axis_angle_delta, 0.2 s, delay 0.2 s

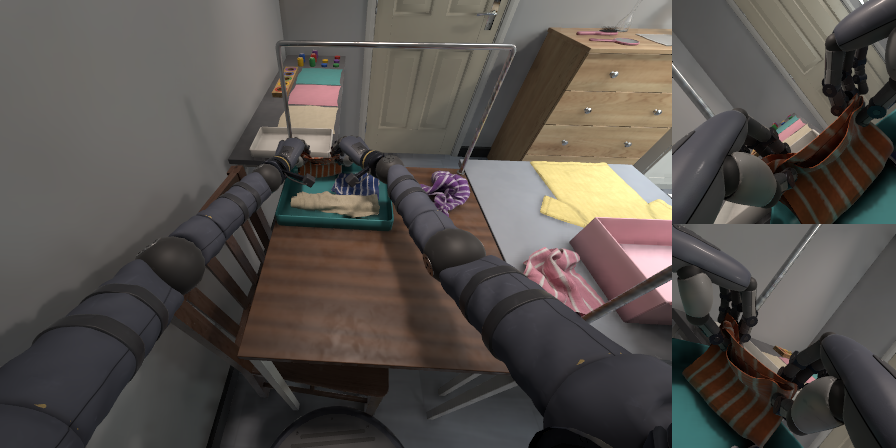R 837 -58 868, 57 37 -74, 62 39 68, 0, tips 16 42 122, 21 57 125, 4 56 125, -12 53 122, -27 55 109. L 846 42 867, 63 -24 -73, -69 26 -68, 0, tips 16 -43 122, 21 -58 125, 3 -58 125, -13 -52 122, -27 -55 109. Base. Head -4 48. Camera 129 -6 1347, 67 -5 -74, -7 -100 0

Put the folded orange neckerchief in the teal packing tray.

right position: -1.2 0.2 -1.6; rotation: -0.68 0.74 0.00 2.7; thumb: 0.0 0.5 -0.2; index: -0.1 -0.5 -0.2; middle: 0.0 -0.1 0.0; ring: 0.0 0.0 0.0; little: 0.0 0.0 0.0
left position: -1.2 0.2 -1.5; rotation: 0.41 0.91 0.12 2.7; gripper: 0.0; thumb: 0.0 -0.7 -0.3; index: 0.0 0.7 -0.3; middle: 0.0 0.3 -0.1; ring: 0.0 0.0 0.0; little: 0.0 -0.1 0.0
base: 0.0 0.0 0.0
